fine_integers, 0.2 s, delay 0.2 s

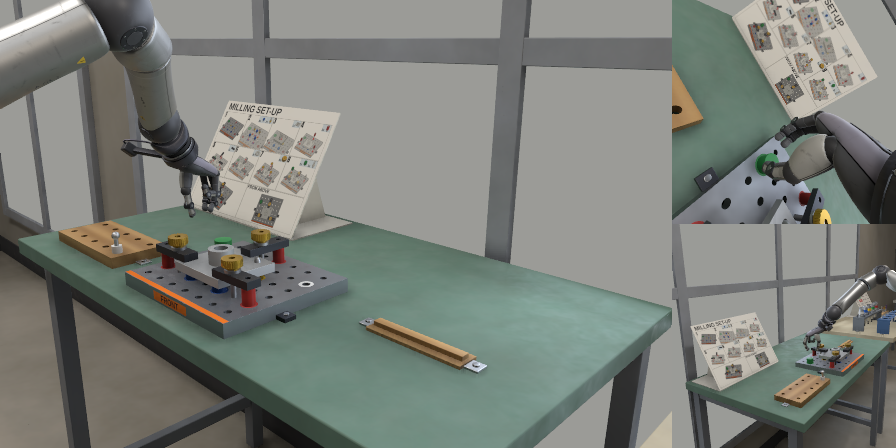R 574 -267 112, 1 0 -100, 97 -26 1, 31, tips 13 18 105, 20 61 105, 5 61 105, -9 34 55. Base. Camera -480 -826 421, 93 25 -28, 27 -96 0
57418,-26735,11218,24838,19085,60,3053,1259,1760,10463,2030,6090,10533,550,6054,10533,-862,3386,5520,0,0,0

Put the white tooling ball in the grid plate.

54342,-15050,11914,24849,19091,13,1975,1280,2672,10337,1961,5574,10517,549,5541,10417,-862,3387,5409,13,0,0
